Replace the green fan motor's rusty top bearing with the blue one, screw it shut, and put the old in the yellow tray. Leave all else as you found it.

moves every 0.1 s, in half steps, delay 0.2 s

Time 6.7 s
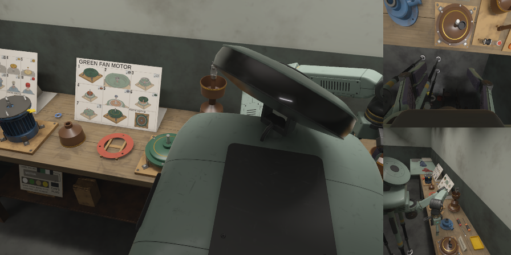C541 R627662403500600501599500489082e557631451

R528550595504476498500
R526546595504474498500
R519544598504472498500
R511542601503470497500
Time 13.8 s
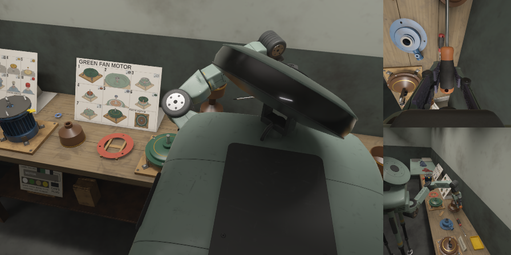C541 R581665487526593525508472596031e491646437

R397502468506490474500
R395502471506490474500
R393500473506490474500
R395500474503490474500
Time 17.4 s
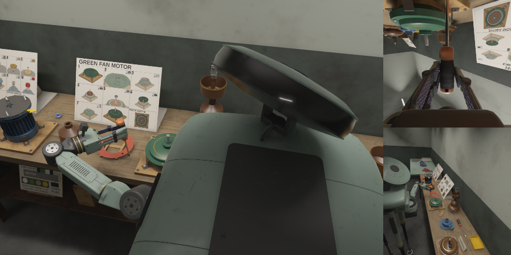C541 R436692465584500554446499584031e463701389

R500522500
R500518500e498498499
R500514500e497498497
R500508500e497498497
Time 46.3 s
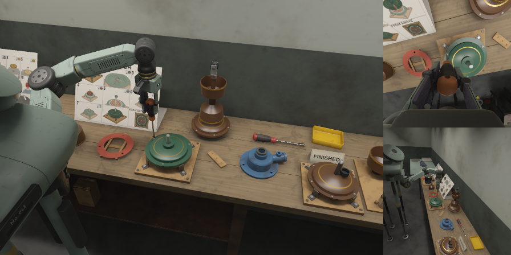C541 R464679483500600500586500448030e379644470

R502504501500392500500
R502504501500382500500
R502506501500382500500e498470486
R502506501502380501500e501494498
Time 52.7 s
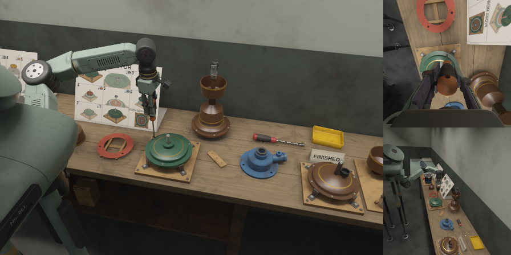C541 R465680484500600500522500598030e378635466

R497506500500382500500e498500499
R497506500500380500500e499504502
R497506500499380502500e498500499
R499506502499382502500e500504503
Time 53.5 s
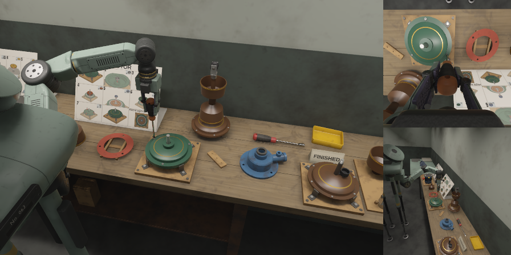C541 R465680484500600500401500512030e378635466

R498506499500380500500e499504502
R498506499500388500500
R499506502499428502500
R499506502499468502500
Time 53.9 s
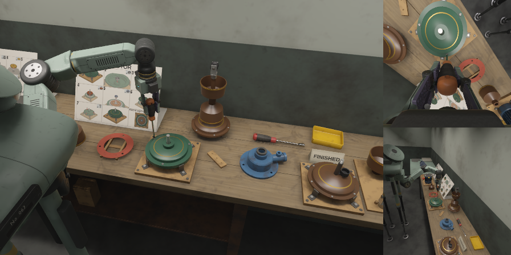C541 R464680484500600501425501434030e377635466

R500506500
hold
R500504500500502500500
R499498502500518500500e501514508
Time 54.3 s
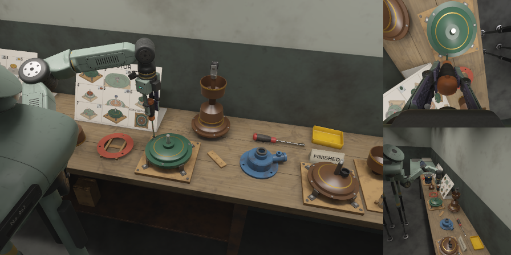C541 R464680484500600500450500414030e377633465

R499492502499540502500
R502492501499576502500
R502494501500608500500
R502500501500622500500
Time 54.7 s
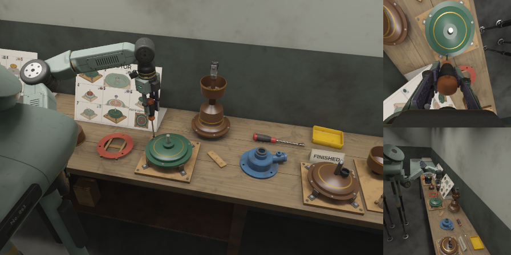C541 R464679484500600500439500421030e377635466

R502500501500624500500
R503500500500624500500e504520508
R501500498500626500500e503512505
R501500498500626500500e501498498
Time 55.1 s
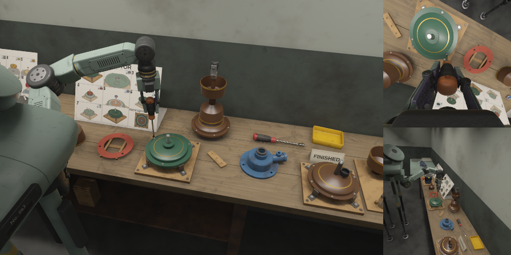C541 R464679484500600500400500491030e379642469

R503500500500624500500e503498500
R502500501500622500500e502502501
R501498498500624500500e502502501
R501500498500624500500e498498499
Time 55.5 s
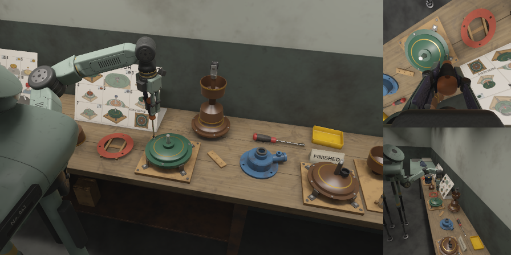C541 R465679484500600500430500572030e379643470

R501500498500626500500e498498499
R500500497499626502500e503504503
R500500497499628502500e500500500
R500498497498626499500e502502501
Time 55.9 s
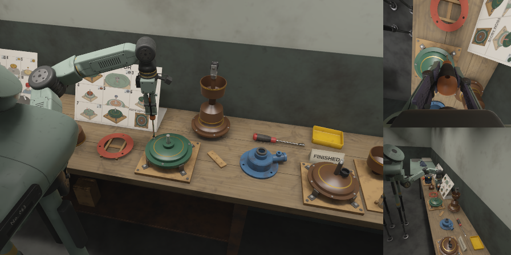C541 R465679484500600500511500599030e379643470

R498498499498626499500e497496497
R498500499500626500500e500500500
R498500499500624500500e500492497
R498500499500626500500
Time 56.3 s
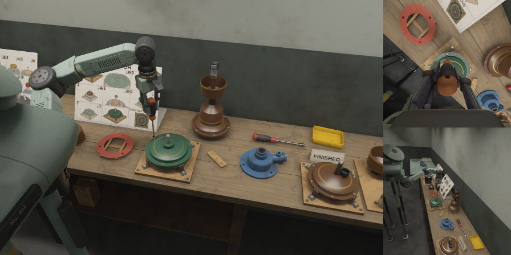C541 R465679483500600500586500552030e379643470

R497500500500626500500e500500500
R499508502500618500500e499506502
R499512502500598500500e499512504
R500510500500520500500
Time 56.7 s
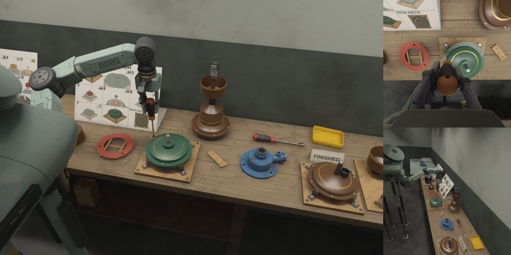C541 R465679483500600500594500467030e379644470

R500506500500438500500
R500504500500392500500
R502504501500382500500
R502504501499382502500e500476490
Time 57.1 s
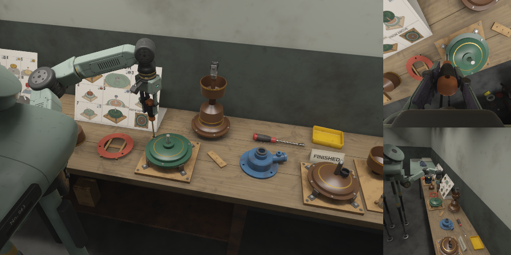C541 R465680483500600500586500449030e379643470

R502504501499382502500
R502504501499380502500
R502504501500378500500e501486493
R500506500502382501500
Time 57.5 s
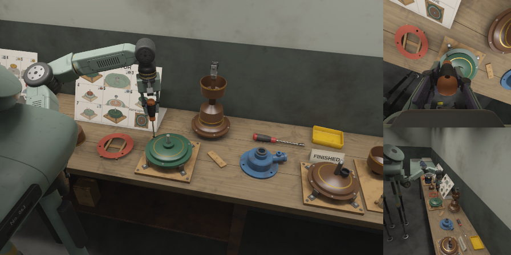C541 R465680484500600500596500528030e378637467

R499504502499380502500e502502501
R497506503499382502500e499502502
R499506502499382502500e501510506
R499506502499382502500e500498500
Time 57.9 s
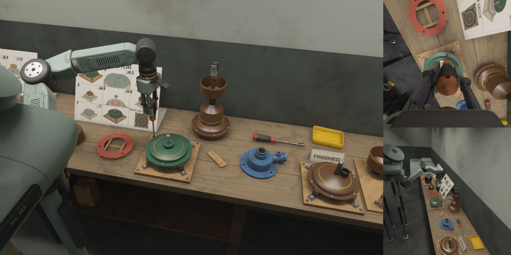C541 R465680484500600500542499591030e378634466

R499506502499382502500e500506503
R499506502500384500500e498498499
R497506500500382500500e499504502
R497506500500378500500e497496497
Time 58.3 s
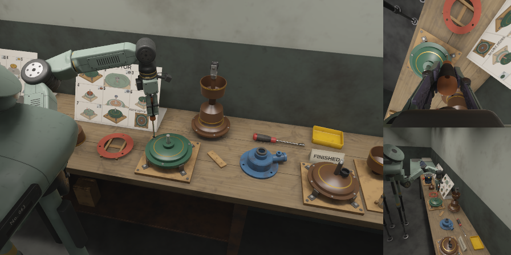C541 R465680484500600500461500592030e378635466

R497506500499380502500e499506502
R497506500499380502500e499504502
R498506499499380502500e499510504
R498506499500380500500e498500499
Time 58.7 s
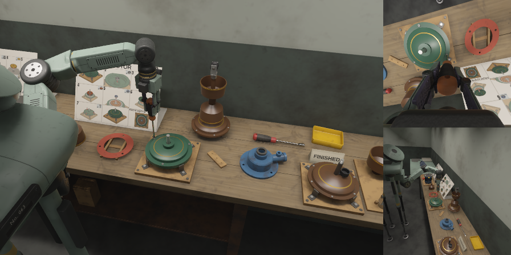C541 R465680484500600500406500534030e377635466

R498506499500380500500e498498499
R498506499499380502500e499504502
R498506499499380502500
R498506499499382502500e498476486
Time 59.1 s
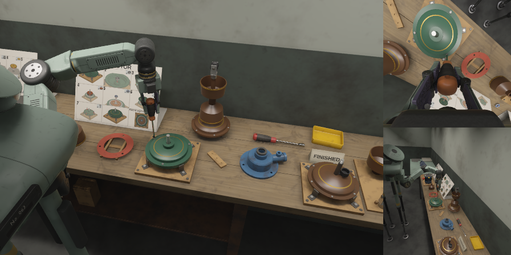C541 R464680484500600500412501453030e377635466

R498506499500388500500e498492496
R500506500500428500500
Re502510507
hold
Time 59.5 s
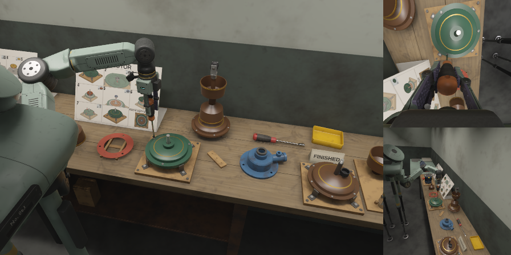C541 R464680484500600500474501403030e377632464

hold
R500492500
R500476500
R501460498500508500500
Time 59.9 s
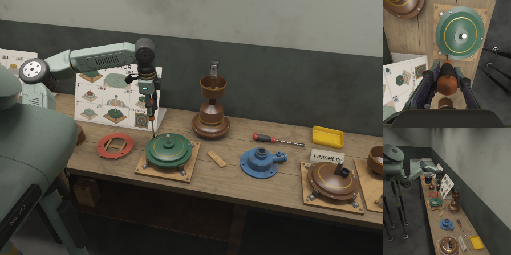C541 R464680484500600500487500401030e377633465

R502456494500522500500
R504472488500552500500
R505488484500580500500
R508498478499602502500e512536520
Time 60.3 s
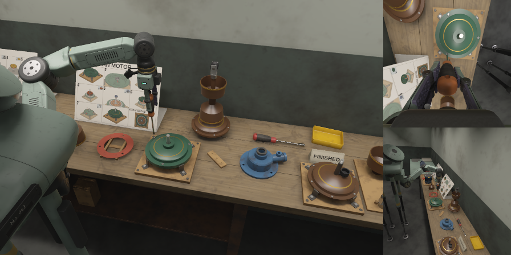C541 R464673483500600500480500402030e378631464

R507500475499612502500e515542523
R507500475500616500500
R507500475500614500500e510518510
R510500475500614500500e509506505
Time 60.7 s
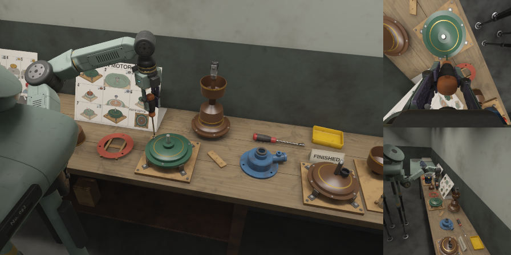C541 R466672479500600500423500436030e380637468

R510500475500616500500e509506505
R507500475500618500500e506502502
R507500475500618500500e506502502
R508498473499616502500e507496501
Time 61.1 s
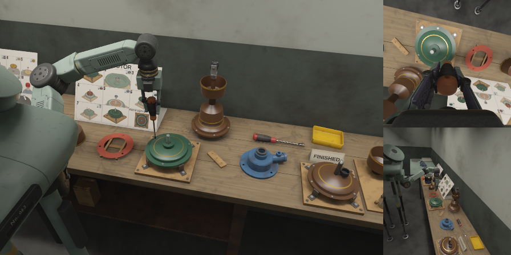C541 R467672474500600500401500512030e382640469

R510500475497616500500e510502503
R509500476498618499500e507498501
R506500477498616499500e506504502
R507498475500616500500e507498501
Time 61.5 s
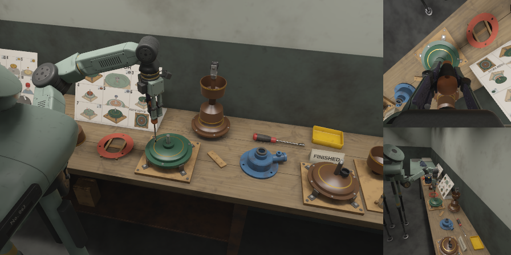C541 R469672469500600500443500582030e384640470

R508500473500616500500e508494499
R510500475500616500500e510496500
R509500476500616500500e510498500
R506500477500614500500e513504503
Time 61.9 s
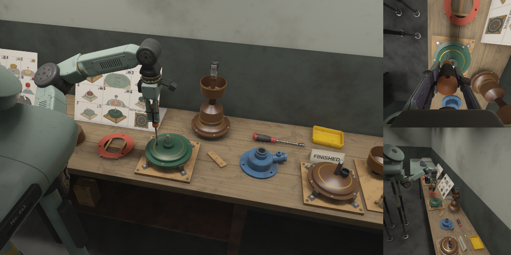C541 R471672463500600500523500597030e385640470

R507500475500614500500e512502502
R509500476498616499500e513504503
R509498476499616502500e511494499
R507500475500618500500e515504504
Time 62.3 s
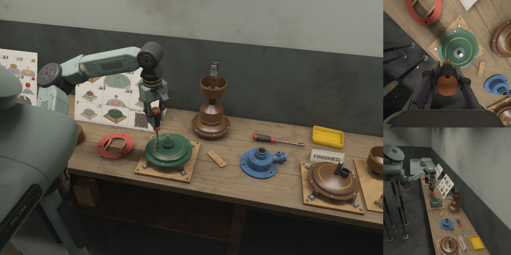C541 R472672458500600500587500549030e388640470

R507500475500616500500e512498502
R507500475500616500500e513502503
R507500475499614502500e514496498
R509500476499606502500e517508504
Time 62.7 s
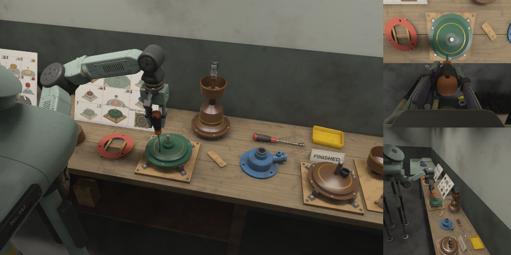C541 R474672453500600500595500468030e390640471

R508500481500596500500e511496499
R505502484498576499500e507498501
R503504487500554500500
R502508494500530500500
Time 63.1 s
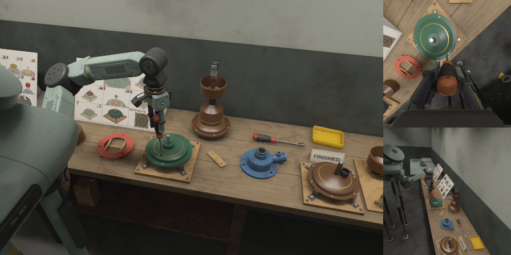C541 R476672448500600500547500412030e393640471

R501510498
hold
R500502500
hold
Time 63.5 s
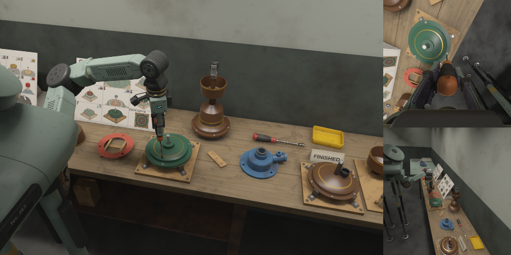C541 R476673447500600500522500403030e394642472

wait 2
R500514500
R500528500
R500532500
R500524500
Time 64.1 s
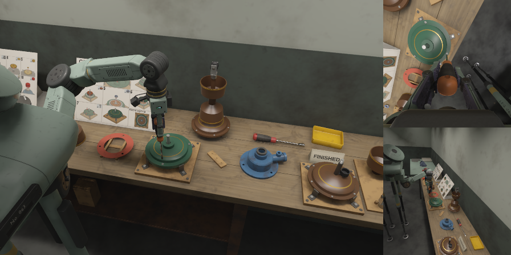C541 R476674447500600500523500403030e394642472

R498518499
R500514500500494500500
R500508500500454500500
R503506500500410500500
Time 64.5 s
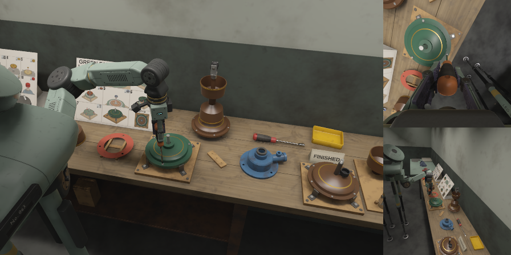C541 R476680447500600500523500403030e394645473

R503506500500386500500e479448478
R502506501500382500500
R502506501500382500500e492476488
R502506501500380500500e498498499
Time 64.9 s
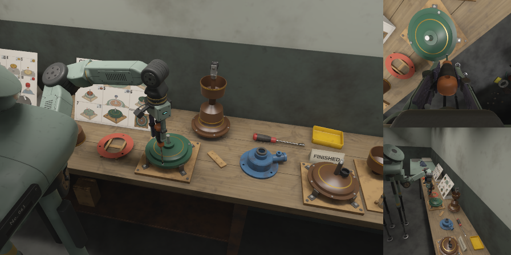C541 R476680447500600500568500427030e391639470

R502508501500382500500e501498498
R500506503500382500500e500502500
R500504503500380500500e500500500
R500506503499382502500e502500501
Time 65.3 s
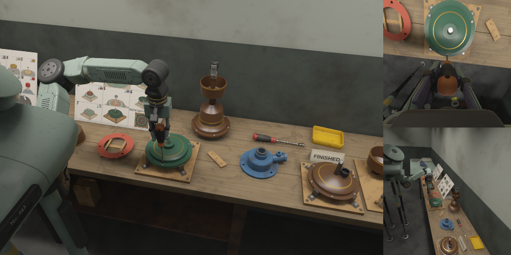C541 R477680447500600500600500501030e390635468

R500506503499384502500e505506504
R499506502502384501500e502504501
R499506502502380501500e500502500
R499506502500382500500e500502500
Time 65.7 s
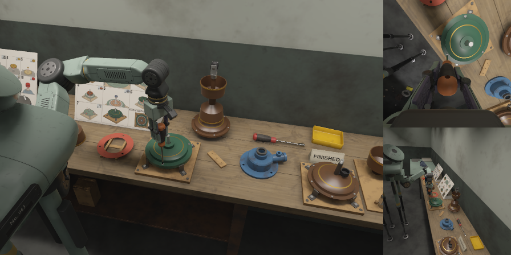C541 R477680447500600500566500575030e390635469

R499506502499382502500e498496499
R499506502499382502500e500500500
R497506500499384502500e498498499
R497506500500382500500e497502500
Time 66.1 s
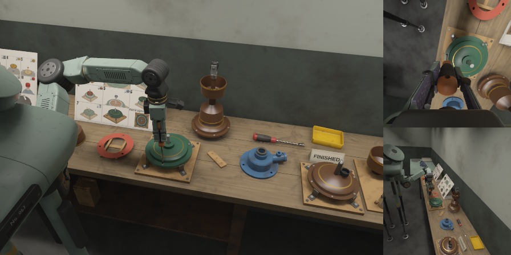C541 R477680447500600500488500599030e390635468

R497506500500382500500e501512506
R497506500499380502500e500506503
R497506500499382502500e500500500
R498506499499382502500e500500500
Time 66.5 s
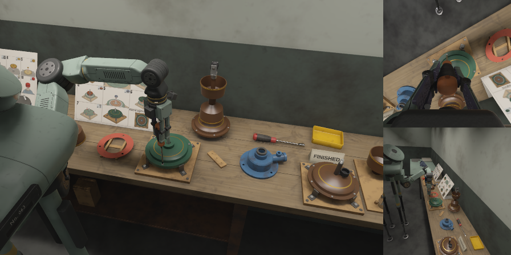C541 R476680448501600500418500557030e390635468

R498506499499384502500e500496497
R498506499499392502500e502504501
R498506499500430500500e503512505
R500506500500470500500
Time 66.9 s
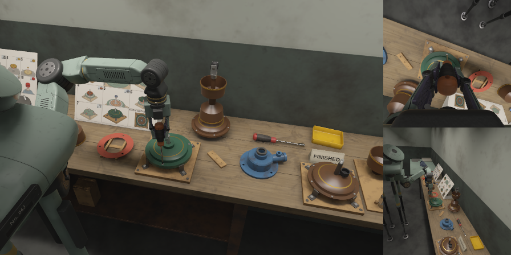C541 R476680447500600500403500477030e389634468

R500506500
hold
R500504500499504502500
R500498500499518502500
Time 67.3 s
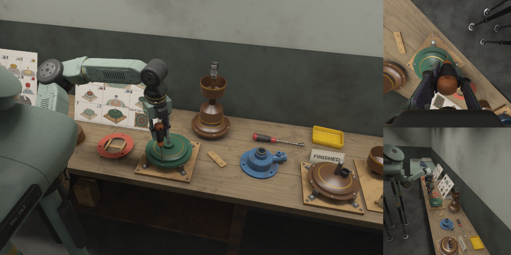C541 R476680447500600500414500448030e389636469

R500492500499542502500
R500492500500576500500
R502494501500606500500
R502500501500622500500e516530513
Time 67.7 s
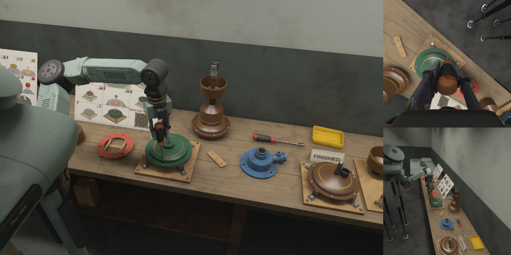C541 R476680447500600500408500461030e390637469

R502500501500626500500e507508503
R503500500500626500500e506504502
R503498500500622500500e503498500
R503500500500622500500e501496498
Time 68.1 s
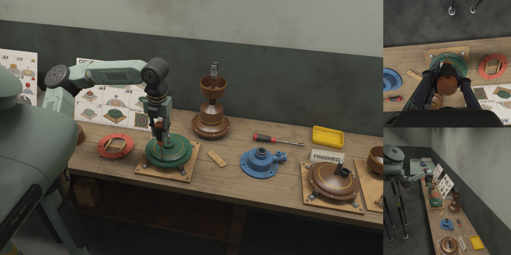C541 R476679448500600500409500541030e393643472

R500500500500626500500e500500500
R501500498500626500500e500500500
R501500498500626500500e500500500
R501498498500626500500e500498500
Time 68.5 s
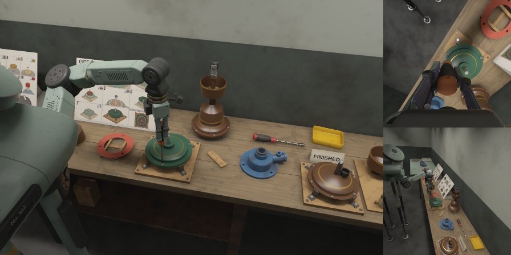C541 R477679448500600500473500596030e393643472

R500498497498622499500e500500500
R500500497500626500500e503506503
R500502497500624500500e502502501
R501500498500624500500e501496498
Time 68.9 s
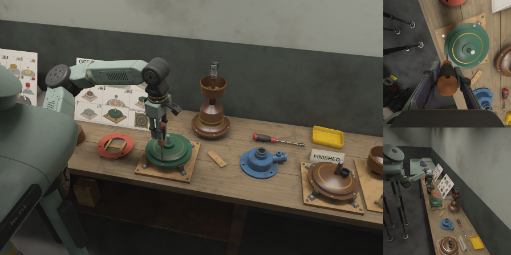C541 R477679447500600500559500581030e393643472

R498500499500626500500e500500500
R498498499500624500500e498498499
R498500499500624500500e500500500
R497500500499624502500e500500500
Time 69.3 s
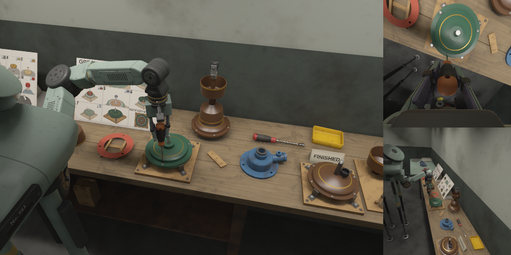C541 R477679447500600500600500505030e393643472

R497500500500624500500e497494497
R499506502500620500500e499506502
R499512502500598500500e500510503
R500510500500520500500e495492496
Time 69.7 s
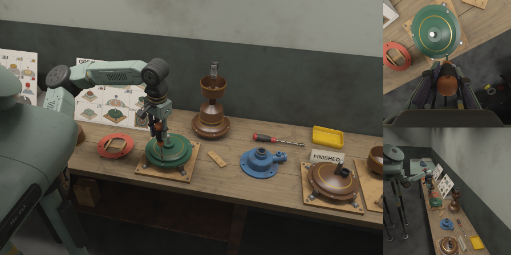C541 R476679447500600500567500426030e393643472

R501504498500436500500e486464486
R501504498502390501500
R503504500500380500500e488464483
R502504501500380500500e493478489
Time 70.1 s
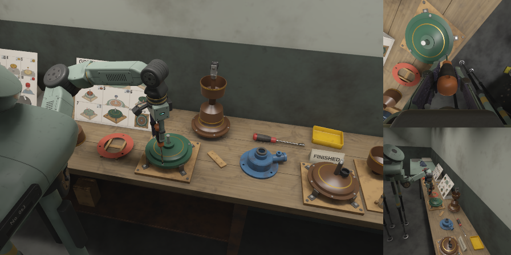C541 R476680447500600500551500414030e392641471

R502504501500380500500e498496499
R502506501500380500500e498496499
R500506503500380500500e500500500
R500506503500378500500e500502500
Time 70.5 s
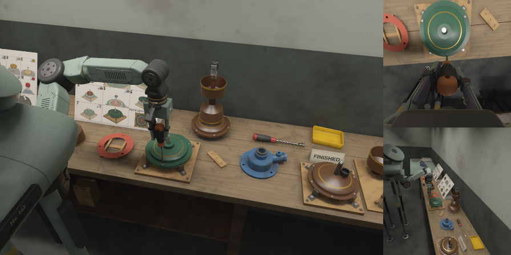C541 R477680447500600500598500480030e390635469

R500506503500382500500e502504501
R500506503500380500500e500506503
R500506503500382500500e500506503
R499506502500382500500e498498499
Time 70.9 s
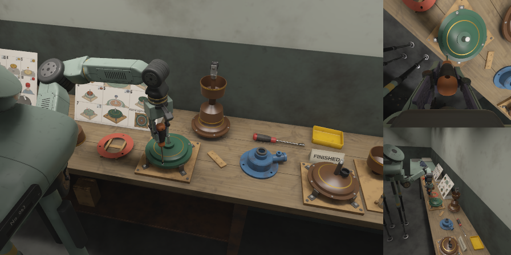C541 R477680447500600500580500560030e390635468

R499506502500380500500e497502500
R499506502500380500500e496498499
R497506503500380500500e497502500
R497506503500382500500e497502500
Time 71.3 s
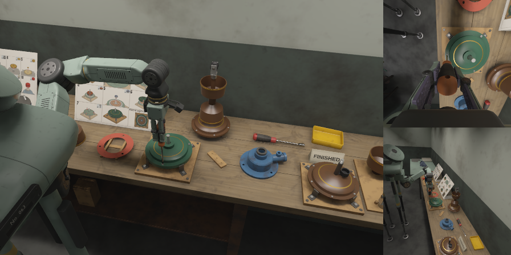C541 R477680447500600500510500600030e390635468

R497506500500378500500e499504502
R497506500500380500500e499504502
R497506500500378500500e500506503
R499506502499380502500e498498499
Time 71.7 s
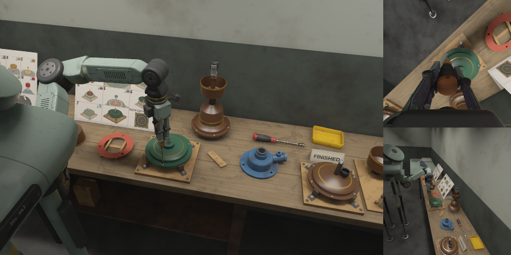C541 R476680448500600500433500574030e390635468

R500506500499378502500e500500500
R498506499500382500500e497496497
R498506499500388500500e495488493
R498506499500426500500
